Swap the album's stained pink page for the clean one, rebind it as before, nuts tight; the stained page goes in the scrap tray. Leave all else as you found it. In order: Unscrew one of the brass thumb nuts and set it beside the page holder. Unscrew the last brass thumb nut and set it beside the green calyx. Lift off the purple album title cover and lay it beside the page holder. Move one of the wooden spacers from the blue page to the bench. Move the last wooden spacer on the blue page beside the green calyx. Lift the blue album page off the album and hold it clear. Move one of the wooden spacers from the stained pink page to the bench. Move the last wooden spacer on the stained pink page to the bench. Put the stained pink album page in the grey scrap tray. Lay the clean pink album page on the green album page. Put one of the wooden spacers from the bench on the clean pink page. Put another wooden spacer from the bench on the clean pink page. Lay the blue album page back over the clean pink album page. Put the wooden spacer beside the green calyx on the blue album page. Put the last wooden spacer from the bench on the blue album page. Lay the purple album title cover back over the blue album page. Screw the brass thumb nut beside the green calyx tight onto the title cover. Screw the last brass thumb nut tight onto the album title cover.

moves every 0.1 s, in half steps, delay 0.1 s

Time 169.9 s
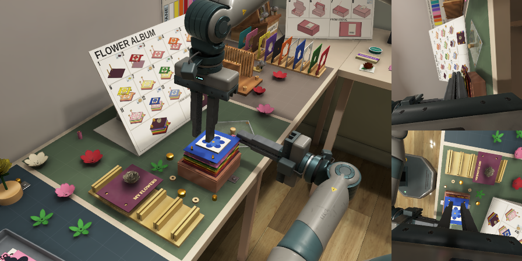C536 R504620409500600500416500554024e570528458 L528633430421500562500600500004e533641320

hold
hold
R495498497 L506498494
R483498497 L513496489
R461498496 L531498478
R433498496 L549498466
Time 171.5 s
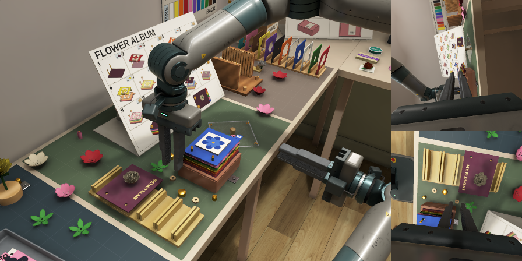C536 R486643409500600500416501554024e557547446 L552633415421500562500600500014e550650312

hold
hold
hold
hold
R500508500
R500518500
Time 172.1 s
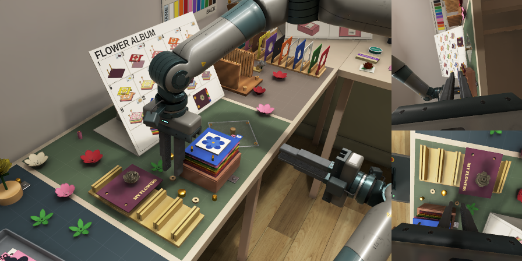C536 R487646409500600500416500554024e557549446 L552633415421500562500600500014e550650312

R502530501
R502534501
R503530502
R503522499
R503512499
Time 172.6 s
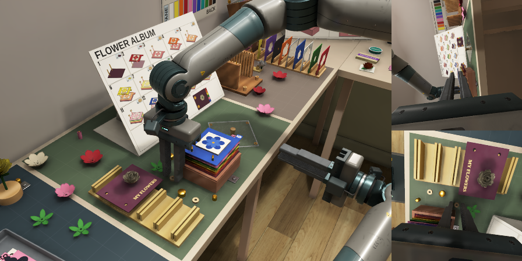C536 R487652409500600500416500554024e557553446 L552633415421500562500600500014e550650312

R501506498500500500488
hold
hold
L501500498
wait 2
R501488498
R501472498
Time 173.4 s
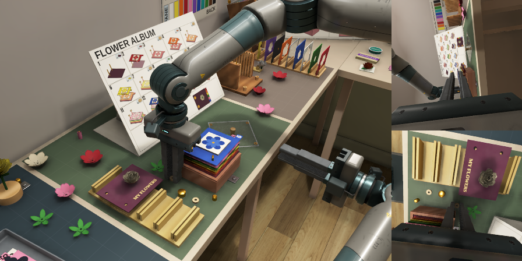C536 R487653409500600500416501554015e557553446 L552633415421500562500600500014e550650312

R501444498
R503418499
R503400499e508434507
R503390499e510428506
R512390502e516430512
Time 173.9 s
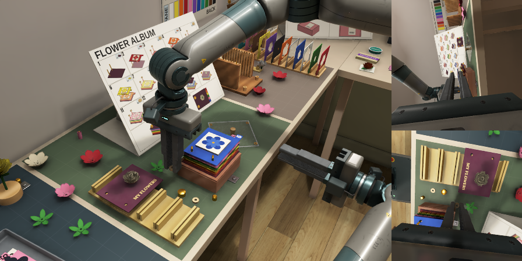C536 R487642409500600500416500555015e558546447 L552633415421500562500600500014e550650312

R525400505500498500500
R551432515
R569470524
R564504521500500500500
R542520515
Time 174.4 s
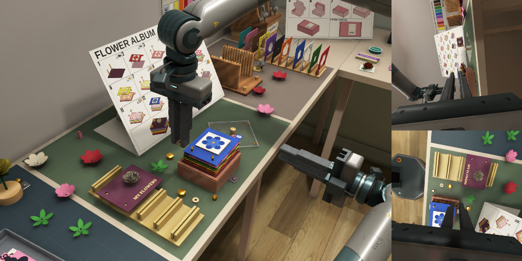C536 R493625411500600500416500554015e564534453 L552633415421500562500600500014e550650312

R520520505
hold
hold
hold
hold
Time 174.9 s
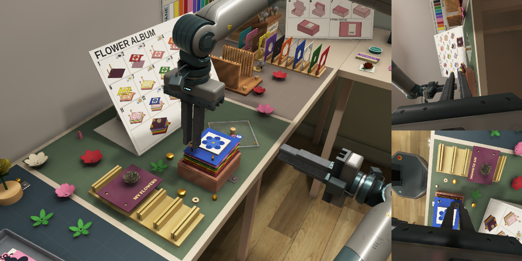C536 R498628414500600500416500554015e567535457 L552633415421500562500600500014e550650312

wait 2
R501500498
R501504498
R501512498
R501520498
R501522498
R501522498
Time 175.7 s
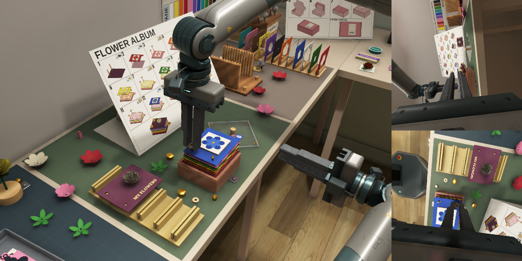C536 R498630414500600500416500554015e567536456 L552633415421500562500600500014e550650312

R501514498
hold
hold
hold
R501498498502500501509
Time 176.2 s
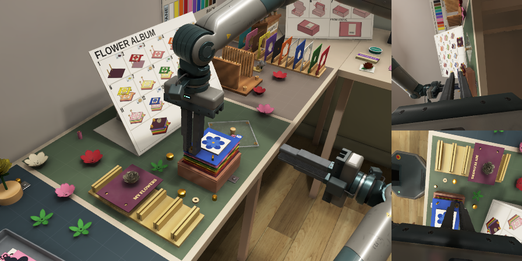C536 R498633414500600500416500554015e567538456 L552633415421500562500600500014e550650312

hold
hold
R501498498500500500500
R501496498
R501488498
R502476497
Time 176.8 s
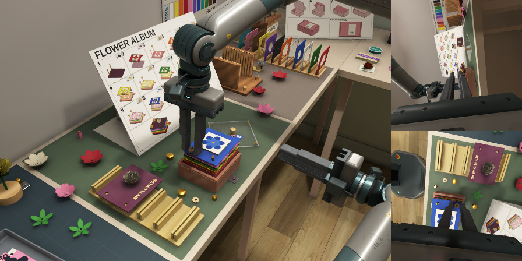C536 R498633414499600500416499554024e567538456 L552633415421500562500600500014e550650312

R503456486
R505442468
R508450433
R512470403e467474458
R514498388
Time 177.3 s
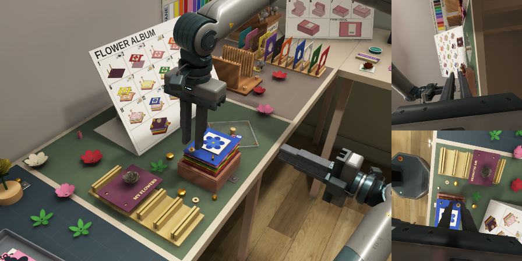C536 R499625408499600500416499554024e565532454 L553633415421500562500600500014e550650312

R513520390
R511550421
R507576456
R504592481
R501592494
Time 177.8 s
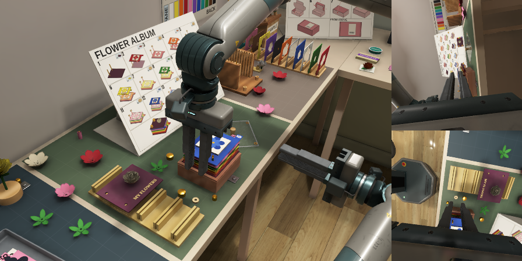C536 R501633391500600500416499554024e558537446 L552633414421500562500600500014e550650312

R502574497
R503552499
R501528498
hold
hold
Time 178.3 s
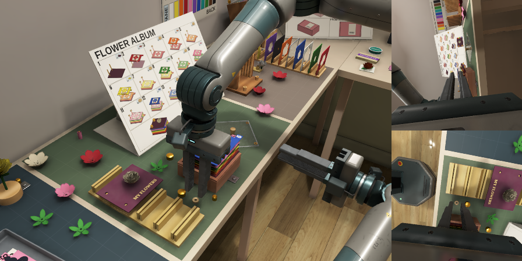C536 R501645391500600500416500554024e557544445 L552633415421500562500600500014e550650312

hold
hold
R502506501
R502516501
R502528501
R501534498e493518492
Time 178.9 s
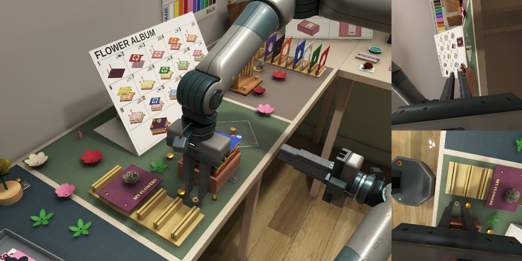C536 R501648391500600500416500554024e556546445 L552633415421500562500600500014e550650312

R501532498e493516492
R501524498e493512492
Re496510495
R501504498500500500488
R501500498
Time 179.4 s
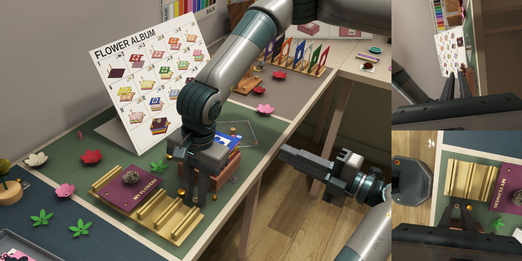C536 R501653391500600500416500554024e556548444 L552633415421500562500600500014e550650312

hold
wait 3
R501486498
R501468498
R501436498
R503410499
